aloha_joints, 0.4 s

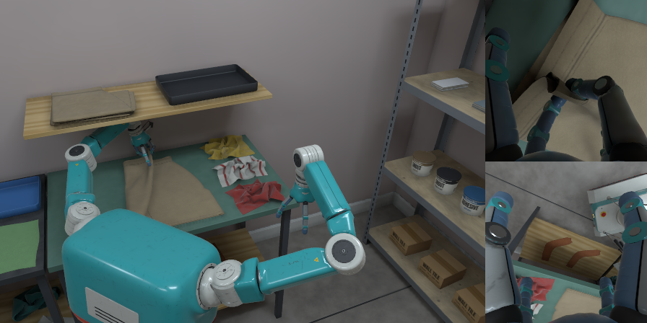R joints 108 89 -60 106 120 -114 -68, 390 -353 1009, 0 1 -100, -48 88 1, 126, tips 0 -73 123, 72 0 123, 0 72 123, -72 0 123. L joints 88 70 -62 54 -78 89 -44, 619 461 859, 19 -21 -96, 63 -73 28, 0, tips 0 8 121, 75 0 122, 0 -5 119, -75 0 122. Torso joints 238. Base. Camera -568 -646 1858, 74 39 -55, 47 -88 0
[1.533, 1.222, -1.083, 0.949, -1.364, 1.551, -0.765, 0.00, 0.000, 0.008, 0.121, 0.075, 0.000, 0.122, 0.000, -0.005, 0.119, -0.075, 0.000, 0.122, 1.890, 1.552, -1.040, 1.850, 2.098, -1.991, -1.194, 1.00, 0.000, -0.073, 0.123, 0.072, 0.000, 0.123, 0.000, 0.072, 0.123, -0.072, 0.000, 0.123, 0.238, 0.000, 0.000, 0.000]

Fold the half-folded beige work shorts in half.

[1.548, 1.136, -1.075, 0.845, -1.367, 1.514, -0.792, 0.00, 0.000, -0.002, 0.115, 0.076, 0.000, 0.121, 0.000, 0.009, 0.110, -0.075, 0.000, 0.122, 1.890, 1.552, -1.040, 1.850, 2.099, -1.991, -1.194, 1.00, 0.000, -0.073, 0.123, 0.072, 0.000, 0.123, 0.000, 0.072, 0.123, -0.072, 0.000, 0.123, 0.238, 0.000, 0.000, -0.001]
